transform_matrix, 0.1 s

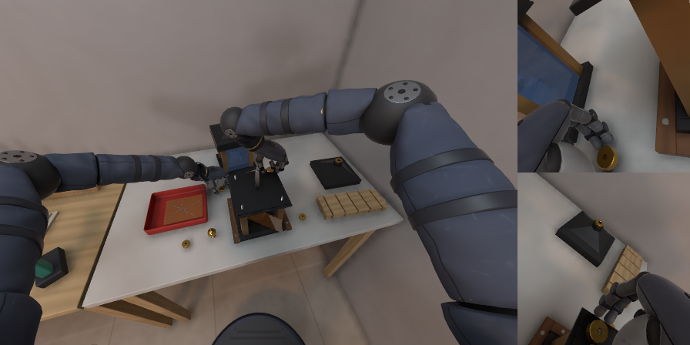R 560 -39 180, 1 0 -100, 25 -97 0, 31, tips 15 24 124, 23 70 125, 6 70 125, -10 40 66, -21 39 60. L 613 159 15, 2 0 -100, -78 63 -2, 34, tips 16 -23 124, 24 -71 126, 6 -72 125, -10 -40 66, -21 -39 59. Base. Head 0 45. Camera 131 1 590, 71 0 -70, 0 -100 0
right matrix: 0.969 0.246 0.007 0.560 0.246 -0.969 0.005 -0.039 0.008 -0.003 -1.000 0.180; gripper: 0.031; thumb: 0.015 0.024 0.124; index: 0.023 0.070 0.125; middle: 0.006 0.070 0.125; ring: -0.010 0.040 0.066; little: -0.021 0.039 0.060
left matrix: -0.631 -0.776 0.018 0.613 -0.776 0.631 -0.003 0.159 -0.009 -0.015 -1.000 0.015; gripper: 0.034; thumb: 0.016 -0.023 0.124; index: 0.024 -0.071 0.126; middle: 0.006 -0.072 0.125; ring: -0.010 -0.040 0.066; little: -0.021 -0.039 0.059
base: 0.000 0.000 0.000
head: 0.001 0.782

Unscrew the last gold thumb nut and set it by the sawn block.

right matrix: 0.977 -0.212 0.000 0.561 -0.212 -0.977 0.003 -0.039 -0.001 -0.003 -1.000 0.179; gripper: 0.027; thumb: 0.015 0.027 0.124; index: 0.023 0.066 0.125; middle: 0.006 0.066 0.125
left matrix: -0.631 -0.776 0.019 0.613 -0.776 0.631 -0.004 0.159 -0.009 -0.017 -1.000 0.014; gripper: 0.033; thumb: 0.015 -0.024 0.124; middle: 0.006 -0.073 0.125
head: 0.002 0.783
